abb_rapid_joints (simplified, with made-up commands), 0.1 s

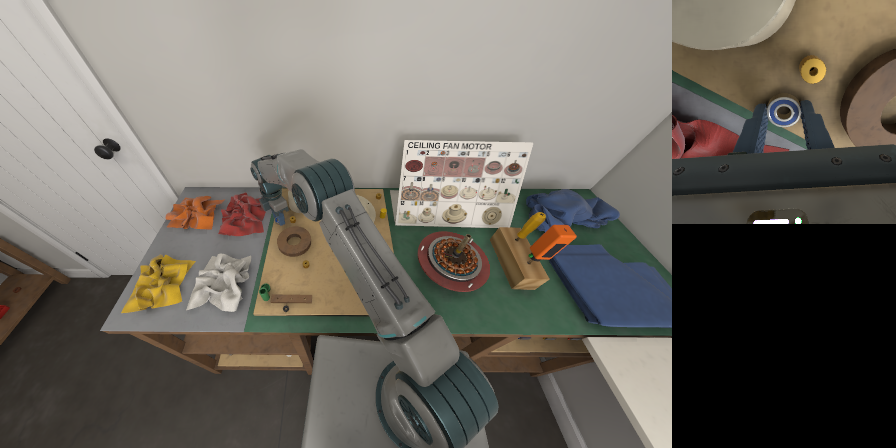R joints -38 62 5 60 -5 59 89, 574 430 29, 0 0 -100, -73 -68 0, 34. Torso joints 529. Base. Camera 0 158 716, 64 7 -77, 10 -99 0
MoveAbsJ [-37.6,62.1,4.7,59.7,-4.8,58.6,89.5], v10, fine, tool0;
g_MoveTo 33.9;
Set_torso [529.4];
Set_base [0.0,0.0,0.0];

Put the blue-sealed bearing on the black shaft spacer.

MoveAbsJ [-37.6,61.6,4.7,59.8,-4.8,59.0,89.5], v20, fine, tool0;
g_MoveTo 28.1;
